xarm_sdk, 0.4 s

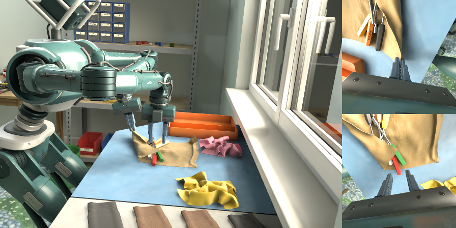R 435 -131 831, 0 1 -100, 100 0 0, 36. L 307 88 789, 26 -1 -96, -96 0 -26, 2. Base. Camera 541 -1229 1242, -6 96 -28, 100 7 6
right.set_servo_cartesian([434.5, -131.0, 831.0, 179.9, -0.7, 89.9])
right.set_gripper_position(275)
left.set_servo_cartesian([306.6, 87.6, 789.1, -164.6, -0.3, -90.1])
left.set_gripper_position(15)
base.move(0.0, 0.0, 0.0)

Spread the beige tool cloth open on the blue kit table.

right.set_servo_cartesian([433.7, -126.9, 828.0, 179.9, -0.7, 89.9])
left.set_servo_cartesian([306.5, 87.4, 789.1, -164.6, -0.3, -90.1])
left.set_gripper_position(2)
base.move(-0.2, 0.1, 0.0)
